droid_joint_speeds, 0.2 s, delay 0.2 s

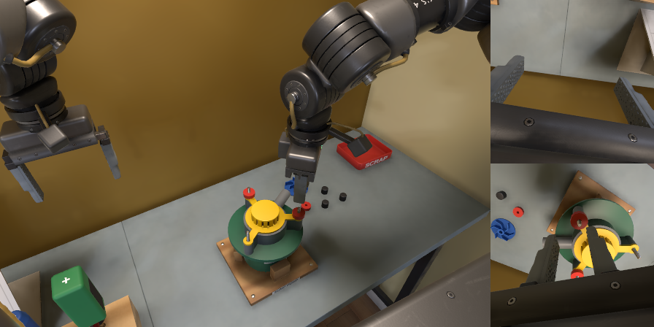R joints 127 5 -100 110 -70 32 150, 417 -21 1011, 1 0 -100, -74 67 -1, 35. L joints 143 29 -136 89 -77 44 136, 532 344 1087, 0 0 -100, 0 100 0, 110. Torso joints 625. Camera 70 231 1432, 71 -29 -65, -41 -91 -4

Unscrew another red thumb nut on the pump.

[-0.16, -0.03, -0.07, 0.05, 0.04, -0.20, 0.05, 0.69, 0.01, 0.01, 0.00, 0.01, 0.00, 0.00, 0.01, 0.00, 0.000]
